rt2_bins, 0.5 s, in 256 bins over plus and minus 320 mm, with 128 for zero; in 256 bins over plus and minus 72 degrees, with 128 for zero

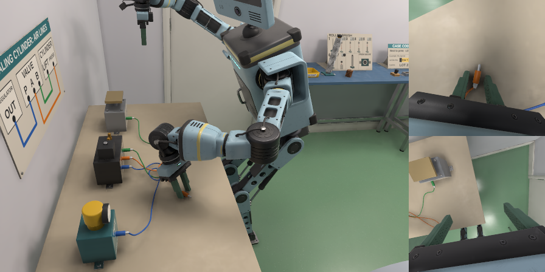R 550 -190 341, 0 -1 -100, 0 -100 1, 110. L 440 479 16, -30 29 -91, 69 73 0, 32. Base. Camera 536 1170 715, -18 -81 -56, -98 18 6

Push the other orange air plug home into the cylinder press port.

0 128 128 128 128 128 128 0 128 128 127 128 128 128 255 128 128 128
